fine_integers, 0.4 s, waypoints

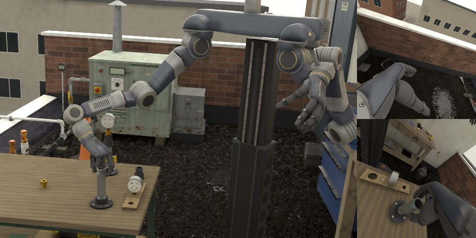R 499 -329 138, 0 0 -100, -23 97 0, 40, tips 15 19 125, 24 74 125, 6 74 126, -10 40 66, -21 39 60. L 421 344 489, 51 -56 -66, -60 -78 20, 96, tips 15 12 123, 21 -106 124, 4 -106 125, -13 -107 122, -28 -104 102. Base. Camera 1568 770 803, -78 -55 -28, -59 81 5
49947,-32852,13753,-3651,31196,-44,4002,1478,1898,12465,2366,7366,12515,603,7434,12567,-1029,4039,6595,-2118,3887,5973,42133,34424,48864,24254,-7084,9751,9600,1502,1197,12309,2111,-10564,12424,399,-10617,12531,-1257,-10691,12154,-2816,-10436,10223,0,0,0

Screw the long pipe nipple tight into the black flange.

49978,-32812,13713,-3591,31210,-49,2749,1479,2609,12467,2367,6804,12543,601,6718,12570,-1034,4042,6590,-2155,3873,5988,42150,34434,48850,24252,-7090,9755,9600,1501,1195,12310,2111,-10563,12425,399,-10616,12531,-1257,-10691,12154,-2816,-10435,10223,26,4,-4
